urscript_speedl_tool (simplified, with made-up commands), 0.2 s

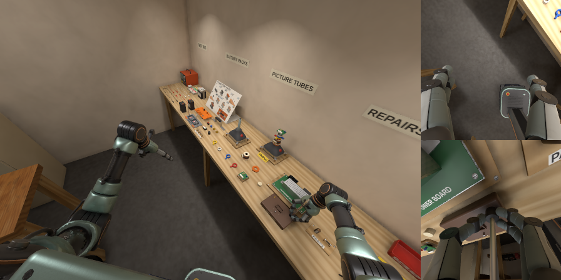R 438 798 274, -34 94 -2, 6 0 -100, 16, tips 0 -16 145, 12 17 146, -12 17 146. L -271 550 460, 3 95 31, 98 3 -19, 126, tips 0 75 145, 12 -74 147, -12 -74 147. Base. Head 11 43. Camera 853, 0 69 72, 100 0 0

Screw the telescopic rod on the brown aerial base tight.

right: speedl(in_tool([0.003, 0.003, -0.003, 0.22, 0.01, 0.64]), a=5)
right: rq_move(253)
right: set_thumb([0.000, 0.000, 0.000])
right: set_index([0.000, 0.000, 0.000])
right: set_middle([0.000, 0.008, 0.001])
left: speedl(in_tool([-0.001, 0.002, -0.002, 0.00, 0.00, 0.00]), a=5)
left: rq_move(0)
left: set_thumb([0.000, 0.000, 0.000])
left: set_index([0.000, 0.000, 0.000])
left: set_middle([0.000, 0.000, 0.000])
set_base([0.000, 0.000, 0.00])
set_head([0.00, 0.00])
